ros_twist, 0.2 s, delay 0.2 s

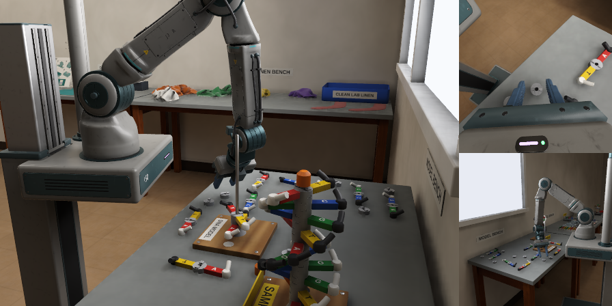R 342 139 827, -36 54 -76, 83 55 0, 43. Base. Camera 489 -999 1253, -11 95 -28, 99 11 -1

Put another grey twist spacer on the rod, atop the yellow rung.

twist: {linear: {x: 0.002, y: 0.000, z: -0.026}, angular: {x: 0.01, y: -0.03, z: 0.00}}
gripper: {position: 0.043}
cmd_vel: {linear: {x: 0.000, y: 0.000}, angular: {z: 0.00}}
